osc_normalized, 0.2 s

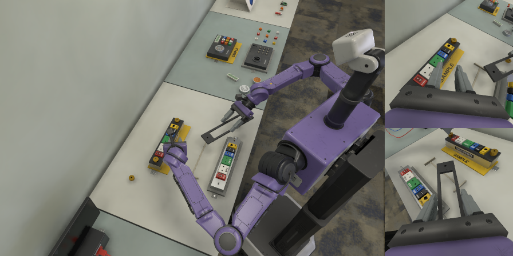R 416 117 100, 7 79 -61, 100 -9 0, 57. L 482 382 129, 66 -46 -60, -57 -82 0, 32. Base. Camera -108 768 1178, 46 -38 -80, -63 -78 1

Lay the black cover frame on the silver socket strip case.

[-0.258, 0.246, -0.002, -0.002, 0.010, 0.316, -0.01, 0.000, 0.000, 0.000, 0.000, 0.000, 0.000, 0.32, 0.000, 0.000, 0.000]
